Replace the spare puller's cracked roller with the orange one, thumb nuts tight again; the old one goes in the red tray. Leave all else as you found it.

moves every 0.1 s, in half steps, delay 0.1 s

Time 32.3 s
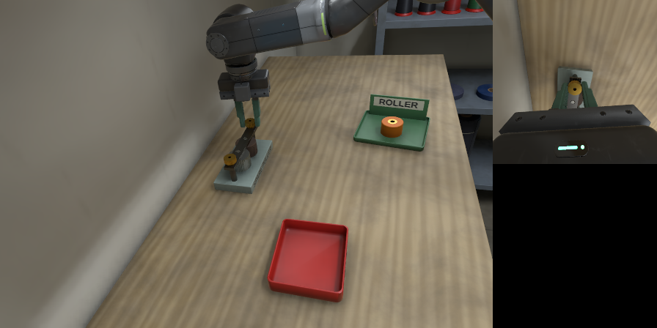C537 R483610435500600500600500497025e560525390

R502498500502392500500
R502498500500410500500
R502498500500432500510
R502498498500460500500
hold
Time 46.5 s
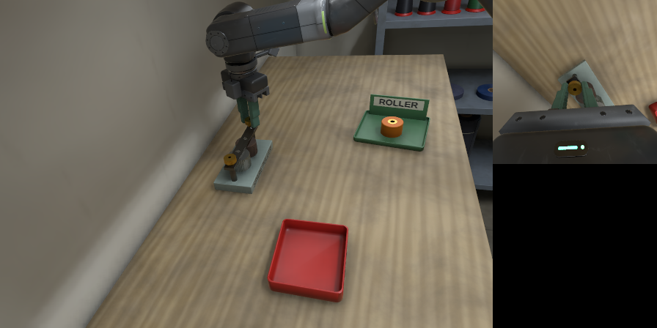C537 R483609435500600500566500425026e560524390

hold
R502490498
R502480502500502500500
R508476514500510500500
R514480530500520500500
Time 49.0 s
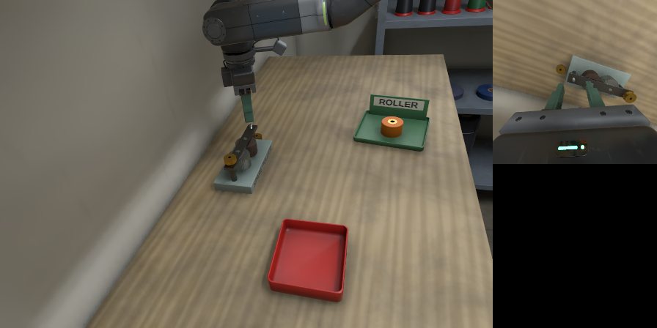C537 R482603433500600500503500400042e561522388

R479500430500534500500
R477498432498532500500
R477498432498532500500
R477500432500534500500
R479498434500532500500
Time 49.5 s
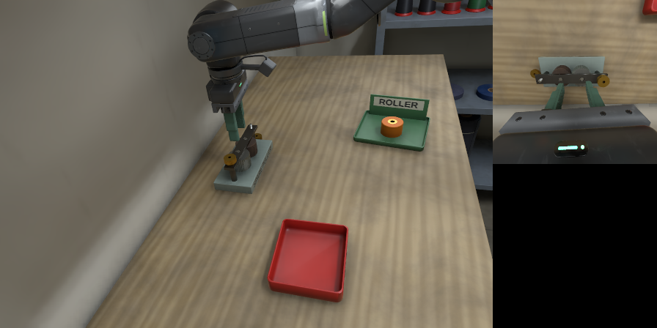C537 R476603414500600500472500404042e559522379

R484498444500528502500
R488498456500522502500
R494498476500512500500
hold
hold
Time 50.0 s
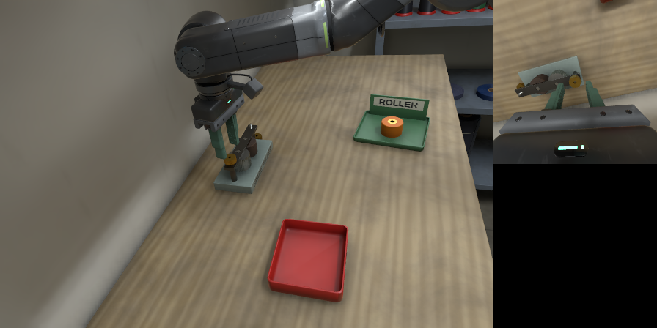C537 R471603401500600500451500413042e557522372

hold
R502498500
hold
R502508500
R502524500
R502534500
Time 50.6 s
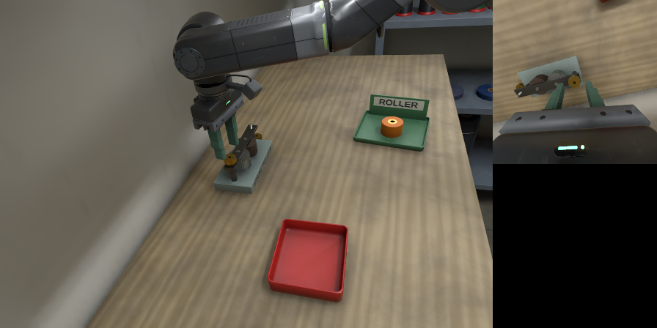C537 R471604401500600500451500413042e557523372

R502534500
R504524500
hold
hold
hold
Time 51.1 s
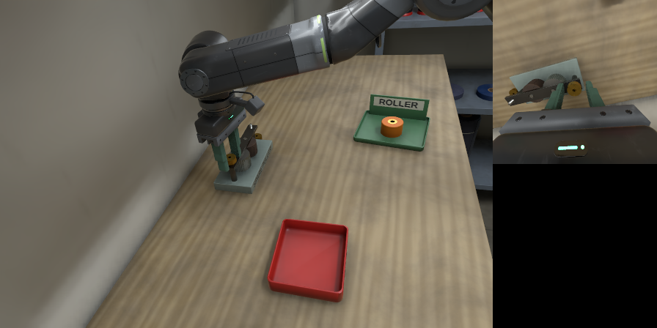C537 R472611401500600500451500413042e556525372

R502498502500500500460
R502498502498500500460
R502498500498500500460
R502498500500500500469
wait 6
R502498500500458502500
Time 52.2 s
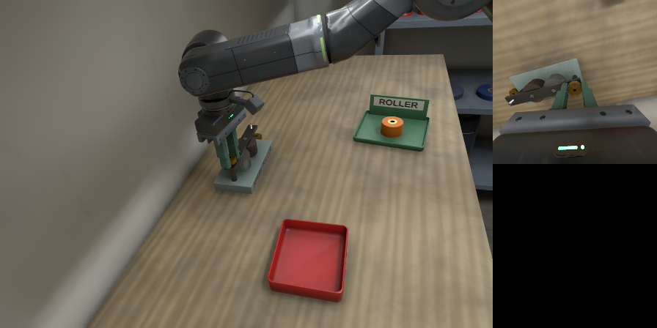C537 R472611401500600500451500413025e556525373

R502498500500416502500
R502498500500402500500
R502498498500402500500
R502498498500400500500
R502498498500400500500
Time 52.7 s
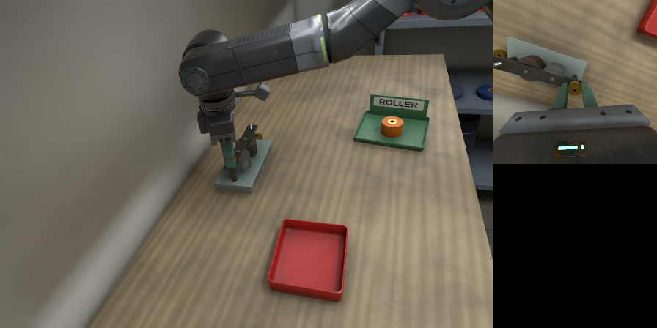C537 R472611401500600500516500401025e556525372

R502498500500400500500
R502498500500400500500
R502498500500400500500
R502498498500400500500
R502498498500400500500
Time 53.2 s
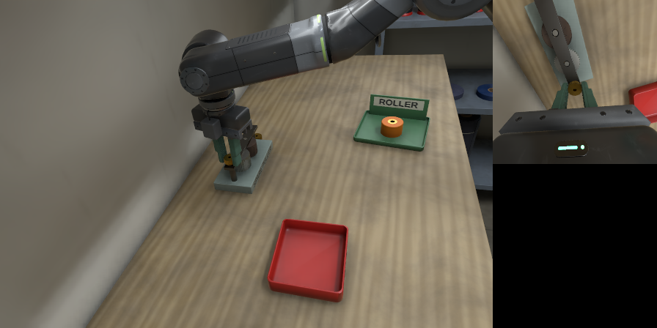C537 R472611401500600500589500455025e556525372

R502498498500400500500
R502498498500400500500
R502498500500400500500
R502498500500402500500
R502498500500404500500
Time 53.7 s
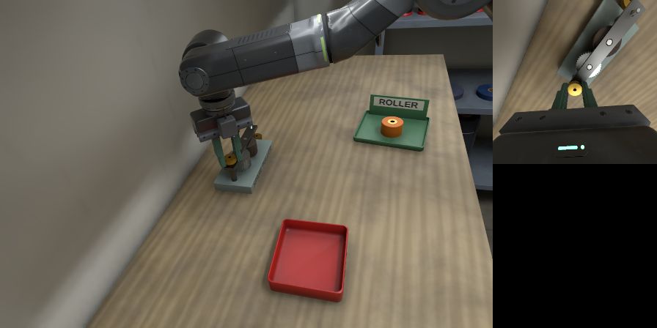C537 R472611401500600500589500545025e556525372

R502498498500418500500
R502498498500440500510
R502498498500468500500
R502498498500488500500
hold
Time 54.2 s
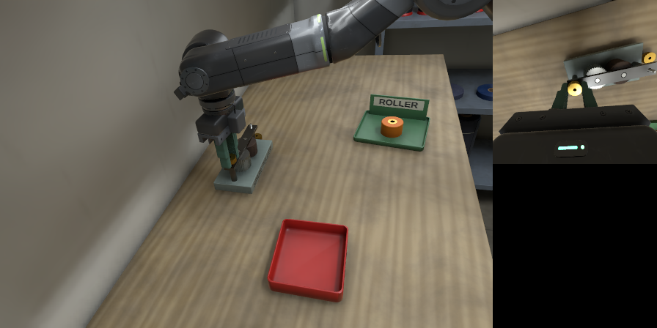C537 R471611401500600500544500590027e556525372

hold
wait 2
R502500502
hold
R502498502
hold
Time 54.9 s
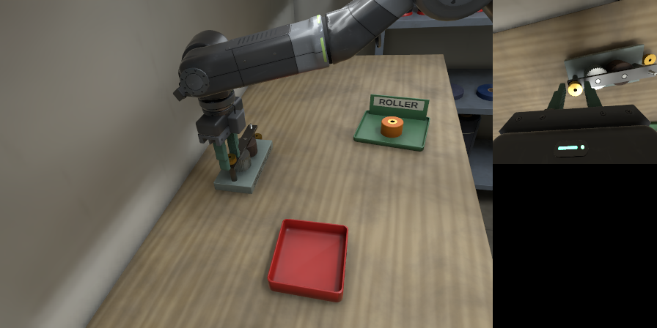C537 R471611401500600500543500590035e556525372

hold
hold
R502498500500546500500
R502498500500594500500
R504498500500610500500
R504498500500610500500
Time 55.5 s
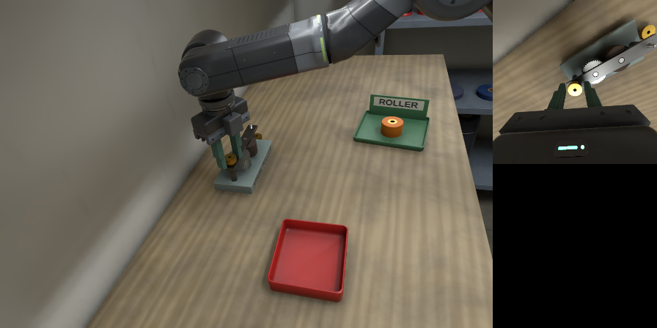C537 R471611401500600500578500563035e556525372

R502498500500612500500
R502498500500612500500
R502500500500610500500
R502498500500610500500
R502498500500612500500
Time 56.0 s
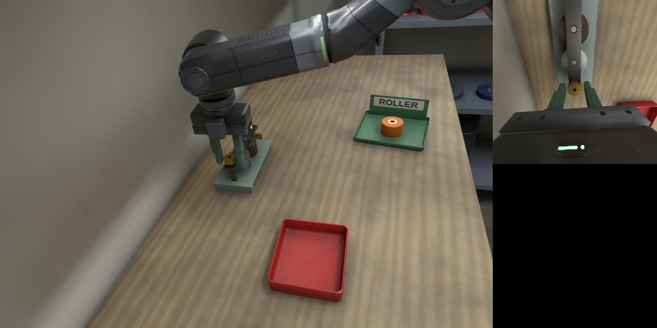C537 R472611401500600500594500465035e556525372

R502498500500612500500
R502498500500610500500
R502498500500610500500
R502498502500612500500
R502498500500612500500
